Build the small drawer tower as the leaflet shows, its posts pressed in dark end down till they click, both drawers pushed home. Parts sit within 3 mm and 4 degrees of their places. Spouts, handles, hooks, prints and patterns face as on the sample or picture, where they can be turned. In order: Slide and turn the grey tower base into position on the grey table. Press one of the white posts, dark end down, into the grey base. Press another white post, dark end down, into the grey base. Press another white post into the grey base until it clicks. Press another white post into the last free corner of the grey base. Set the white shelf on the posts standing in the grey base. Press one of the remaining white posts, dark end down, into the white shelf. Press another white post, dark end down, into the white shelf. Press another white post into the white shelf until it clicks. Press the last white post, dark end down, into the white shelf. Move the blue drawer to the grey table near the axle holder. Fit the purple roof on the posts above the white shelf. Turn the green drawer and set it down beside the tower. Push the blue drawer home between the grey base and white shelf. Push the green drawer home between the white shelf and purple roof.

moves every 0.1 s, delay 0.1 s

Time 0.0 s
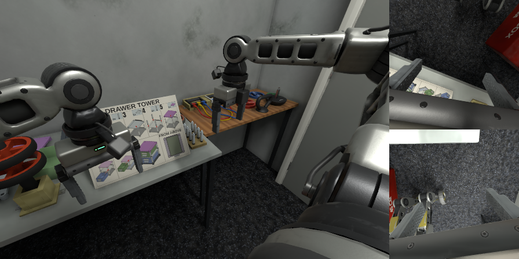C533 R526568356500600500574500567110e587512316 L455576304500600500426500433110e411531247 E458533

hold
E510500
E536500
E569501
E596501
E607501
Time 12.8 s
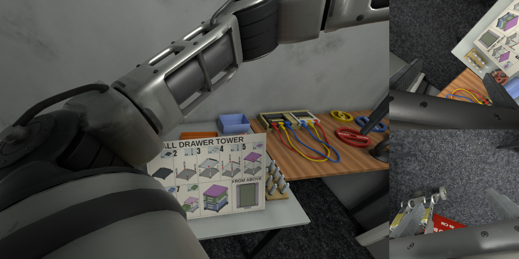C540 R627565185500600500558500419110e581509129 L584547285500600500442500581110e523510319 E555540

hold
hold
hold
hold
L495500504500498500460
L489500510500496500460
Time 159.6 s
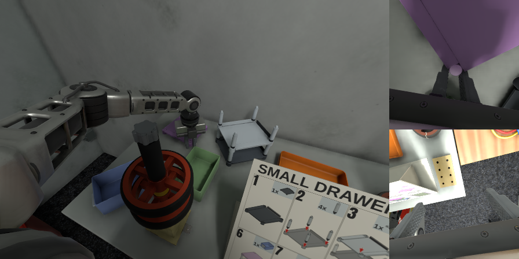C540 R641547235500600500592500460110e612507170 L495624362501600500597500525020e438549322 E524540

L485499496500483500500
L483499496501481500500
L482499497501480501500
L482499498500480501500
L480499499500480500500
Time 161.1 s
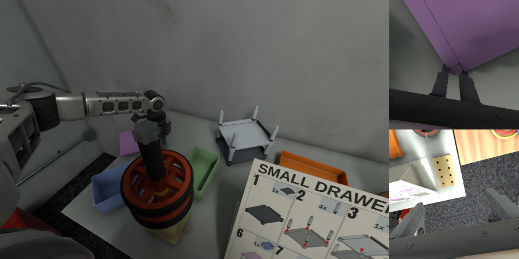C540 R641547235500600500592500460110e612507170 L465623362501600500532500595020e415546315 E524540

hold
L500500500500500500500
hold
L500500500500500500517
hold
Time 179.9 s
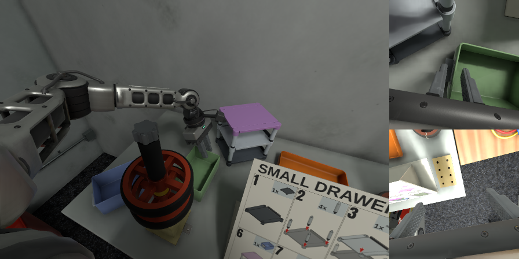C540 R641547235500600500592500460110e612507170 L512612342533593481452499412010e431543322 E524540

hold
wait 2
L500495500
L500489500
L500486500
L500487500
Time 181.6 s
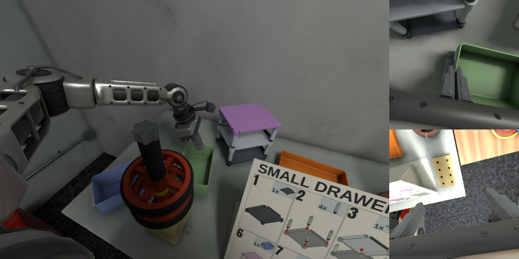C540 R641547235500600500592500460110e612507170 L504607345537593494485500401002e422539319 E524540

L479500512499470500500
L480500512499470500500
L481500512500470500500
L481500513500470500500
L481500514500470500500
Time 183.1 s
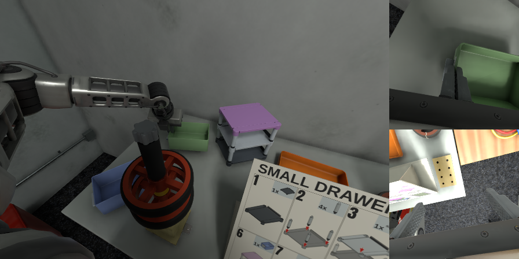C540 R641547235500600500592500460110e612507170 L475607369502593538600500496002e413536314 E524540

L487500517500473499500
L490499515500478500500
L493499511500484500500
L495500507501490500500
L497500503501495500500
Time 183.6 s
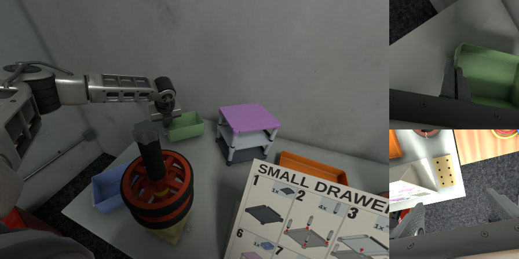C540 R641547235500600500592500460110e612507170 L469607377487593535593500536002e419537317 E524540

hold
hold
L501506501
L501512501500501499500
L500513500
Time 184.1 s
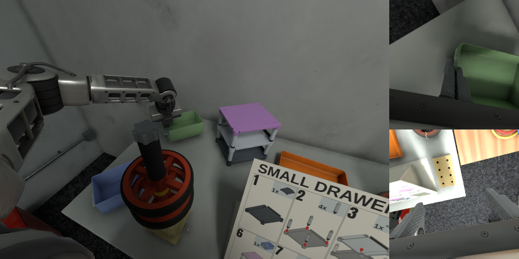C540 R641547235500600500592500460110e612507170 L469609378486593535592500539002e420538318 E524540

L500510500
hold
L500502500500500500528
L500500500
hold
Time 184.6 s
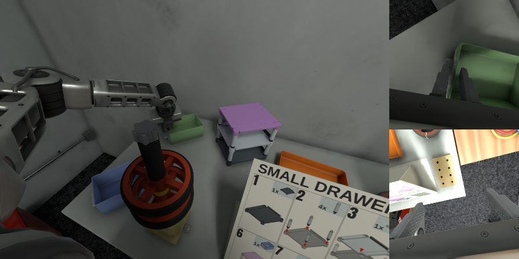C540 R641547235500600500592500460110e612507170 L469612378486593535592499538030e420539318 E524540

L500499500
hold
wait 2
L500493500499501499500
L500486500498502498500
L501478500497502497500
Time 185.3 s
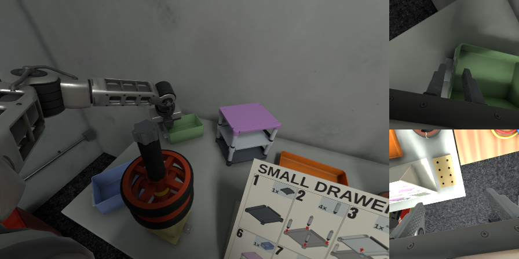C540 R641547235500600500592500460110e612507170 L469610378488593535593498537030e420539318 E524540

L501475499496503496532
L499481499497504496500
L495493498497504495500
L494502496494508491500
L493505494491513487500
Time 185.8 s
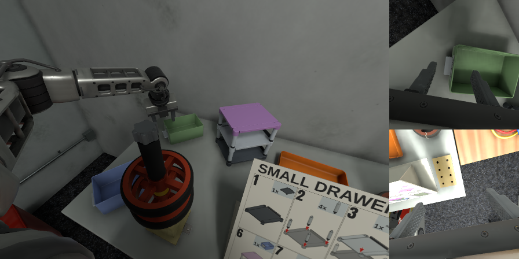C540 R641547235500600500592500460110e612507170 L468602377498596529595493531062e415536316 E524540

L490504492491519481500
L486503489494524476500
L481501487499526473500
L478498485504526473500
L476496483511526474500
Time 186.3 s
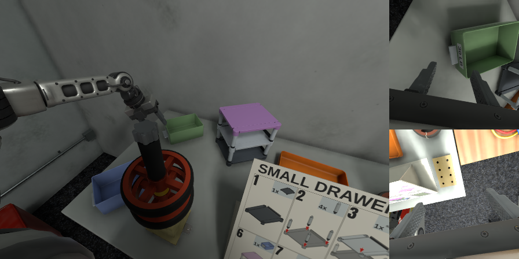C540 R641547235500600500592500460110e612507170 L460603371543589512590457495062e401540306 E524540

L475496479517526475500
L474494475522523478500
L475493472525521481500
L476492465527518485500
L476492458528514487500
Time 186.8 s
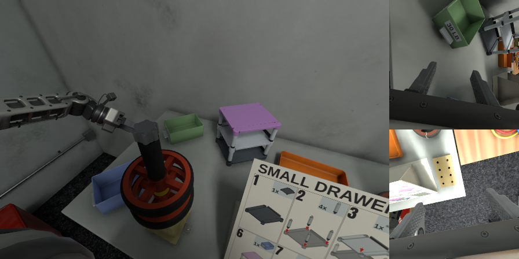C540 R641547235500600500592500460110e612507170 L447601358579561512555440443062e387540289 E524540

L474493452528510490500
L471494448527506494500
L469496444525502499500e487474449
L468499442521498504500e491475444
L470504442516495509500
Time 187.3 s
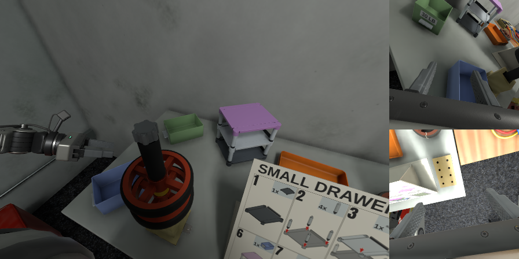C540 R641547235500600500592500460110e612507170 L431598331586543528543470415062e378526266 E524540

L473511441510494517500
L478519444505495521500
L485529453500499522500
L490532466497502519500
L494525480497502513500
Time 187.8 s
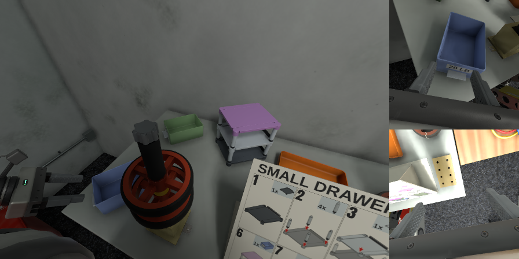C540 R641547235500600500592500460110e612507170 L420608303566564540554497416062e379513241 E524540

L496515489498501507500
L499507496499501502500
L500502499
hold
hold
L504505503
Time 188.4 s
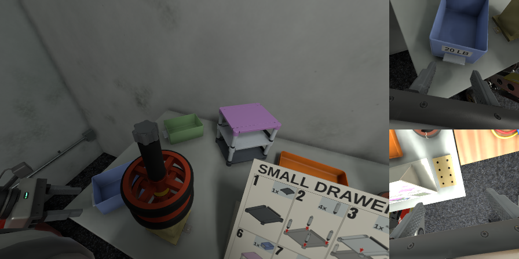C540 R641547235500600500592500460110e612507170 L419613299560571537553499415062e380513241 E524540

L508511507
L511515509
L512515508500500501500
L511513507
L509510505
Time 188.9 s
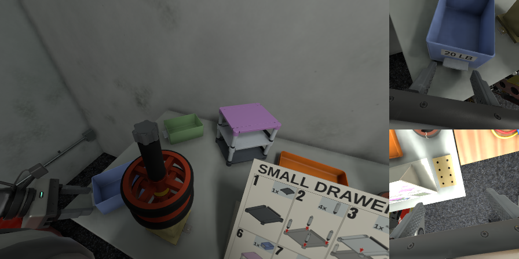C540 R641547235500600500592500460110e612507170 L423619302560571537553500415062e378518245 E524540

hold
L501502501
L500500500
L500500500500500500460
L500500500500500500460
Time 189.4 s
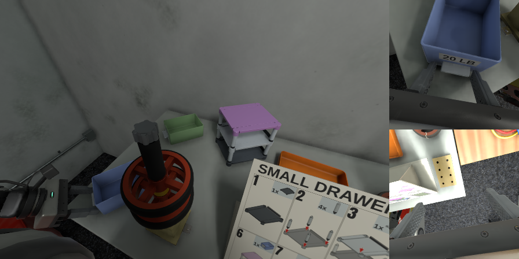C540 R641547235500600500592500460110e612507170 L425621303560571537553500415062e377521248 E524540

L500500500500500500460
L500500500500500500490
L500500500500500500490
L500500500500500500490
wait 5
L500495500
L500489500
L500487500
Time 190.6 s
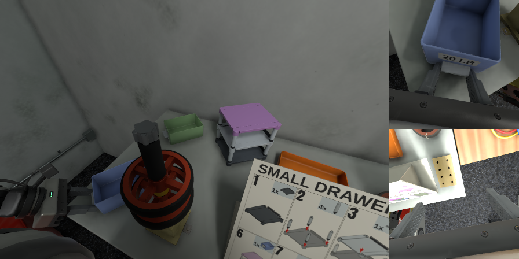C540 R641547235500600500592500460110e612507170 L425620303560571537553500415046e377521247 E524540

L500487500
L500492500
hold
hold
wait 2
L505499503501502499500
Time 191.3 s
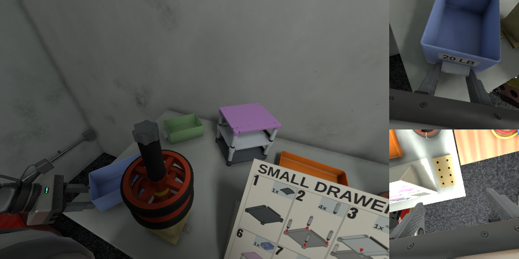C540 R641547235500600500592500460110e612507170 L425616303560571537553500415046e378516246 E524540

L511500508500505497500
L520500516499509496500
L528500522499512496500
L538499527499514496500
L545499531499515496500
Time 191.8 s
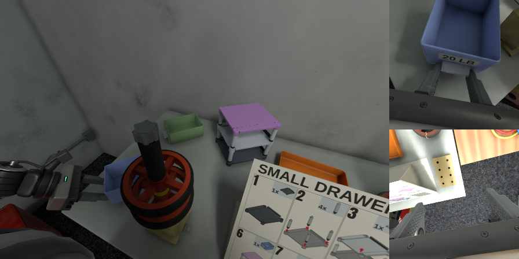C540 R641547235500600500592500460110e612507170 L435616311568568526539496408046e378519256 E524540

L550499532500514497500
L550499531501512499500
L550498530501510501500
L550498531501507502500
L549498533502503502500
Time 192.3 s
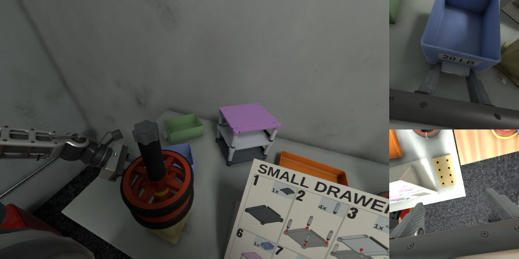C540 R641547235500600500592500460110e612507170 L461616327573567509517495401046e382532279 E524540

L546499534503499502500
L541498532503496503500
L533498527502495502500
L523499519501496501500
L513500511501497501500
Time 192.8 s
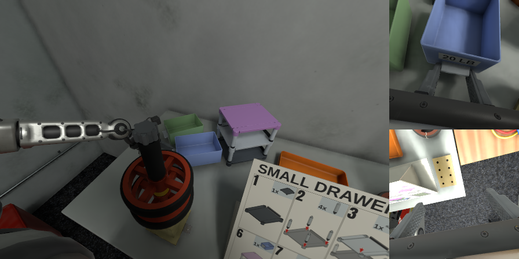C540 R641547235500600500592500460110e612507170 L482615343570570514520500402046e391548293 E524540

L506499505
hold
L500500500
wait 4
L499501499
hold
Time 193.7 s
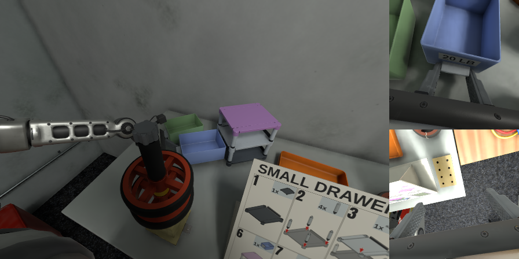C540 R641547235500600500592500460110e612507170 L485616345569571516522501402046e394550296 E524540

L500500500
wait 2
L503500501499500500500
L506500502499499500500
L511500503
L515500503
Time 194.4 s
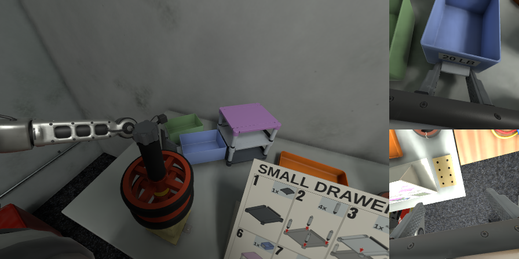C540 R641547235500600500592500460110e612507170 L486616346569571515522500402046e394551297 E524540

L521500505
L527500506
L533499507
L537499508
L539499509500500499500
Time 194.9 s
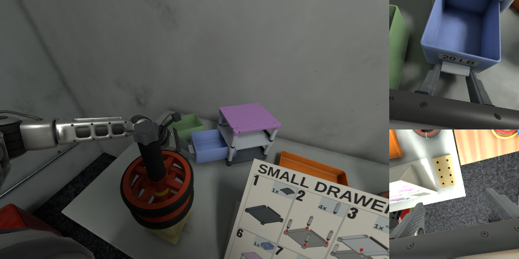C540 R641547235500600500592500460110e612507170 L498616348569571515522499403046e402556303 E524540

L540499509e531508519
L539499508
L536499508
L528500506
L520500505
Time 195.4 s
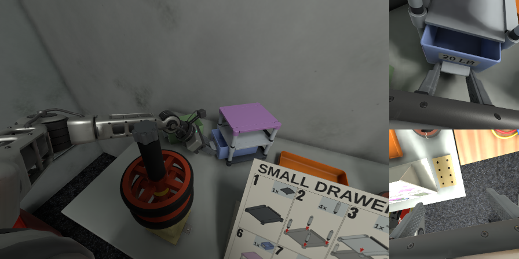C540 R641547235500600500592500460110e612507170 L519616353569571515522499402046e419561312 E524540

L514499503
L510499502
L505500501
L502500500
hold
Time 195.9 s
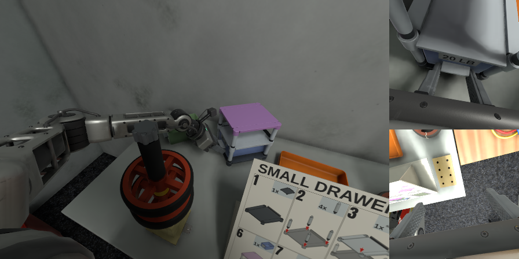C540 R641547235500600500592500460110e612507170 L526616355569571515522499403046e425562315 E524540

hold
hold
hold
L501499500
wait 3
L500502500
L500504501
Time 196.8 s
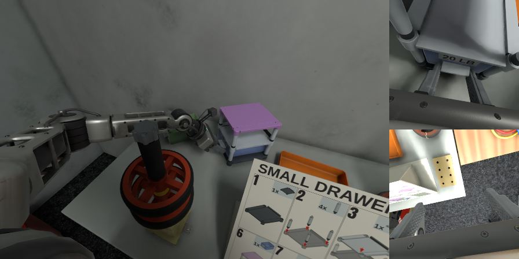C540 R641547235500600500592500460110e612507170 L526615355569571515522499403046e425562315 E524540

L500505501500501500500
L500504500
L500504499
L500505497
L500505497
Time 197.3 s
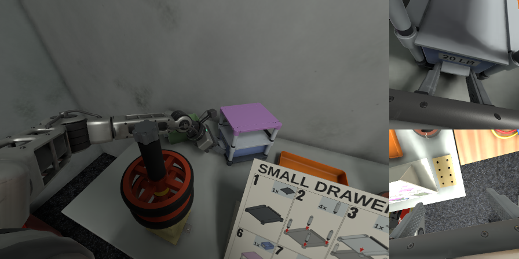C540 R641547235500600500592500460110e612507170 L527617355570570515522500402046e426563315 E524540

L500506498
L500505499
L500505499499500502517
L500504499
L500500500
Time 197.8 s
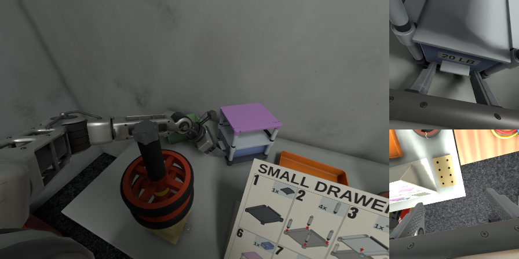C540 R641547235500600500592500460110e612507170 L527618355569570515522499402063e426564314 E524540

hold
hold
hold
hold
L494498499
L487496498500500501500
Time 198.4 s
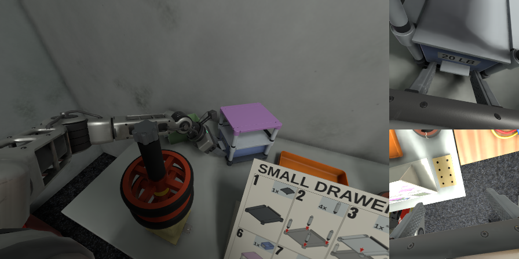C540 R641547235500600500592500460110e612507170 L526618355569571515522499402063e426563314 E524540

L479491498500499501500
L474485499500498501500
L470477504499498502500
L466470510499498503500
L457467515499497504500
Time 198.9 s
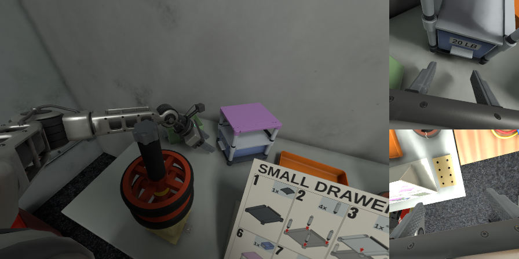C540 R641547235500600500592500460110e612507170 L513609355567573516525499403063e416558312 E524540

L447470517499496504500
L439479518499496504500
L436489518498496504500
L435501517498496505500
L437510516499496505500
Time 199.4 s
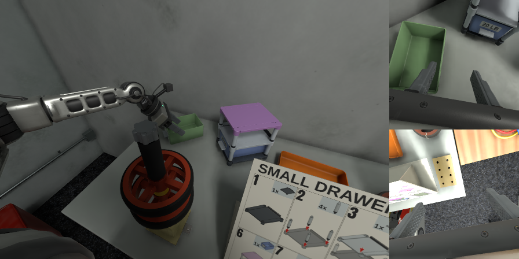C540 R641547235500600500592500460110e612507170 L483598364560578519532499405063e401548304 E524540

L448520517499496504500
L461526519499497503500
L476525516499498503500
L487519512500498502500
L495510506
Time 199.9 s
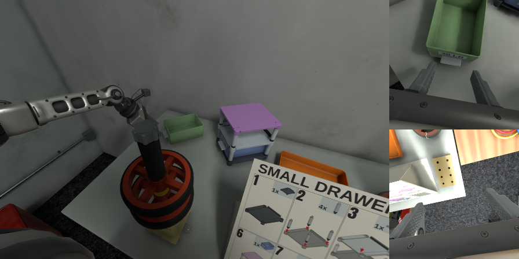C540 R641547235500600500592500460110e612507170 L461609373553582521537500407063e396548300 E524540

L498504502
hold
hold
L503504501
L506508502
L509514502e508505507
